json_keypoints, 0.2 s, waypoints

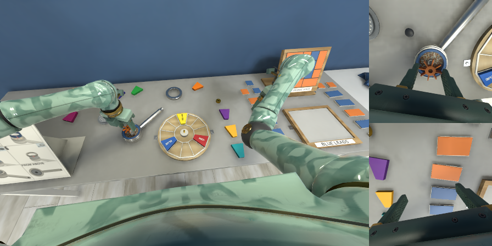R 472 -451 921, 1 0 -100, 29 -96 1, 110. L 438 217 903, 0 0 -100, -37 -93 0, 51. Base. Camera 123 -9 1394, 52 -7 -85, -12 -99 0
{"right": {"points": [470.6, -450.5, 1040.7, 452.8, -388.6, 920.3, 490.2, -513.1, 921.0]}, "left": {"points": [438.2, 217.3, 1022.8, 425.0, 183.9, 902.8, 451.4, 250.2, 902.7]}, "base": [0.0, 0.0, 0.000]}

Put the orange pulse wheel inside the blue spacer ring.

{"right": {"points": [470.8, -450.4, 1040.6, 453.0, -388.6, 920.3, 490.4, -513.1, 921.0]}, "left": {"points": [437.4, 216.3, 1017.0, 424.8, 184.3, 897.1, 450.1, 247.8, 897.0]}, "base": [-0.1, 0.0, 0.000]}
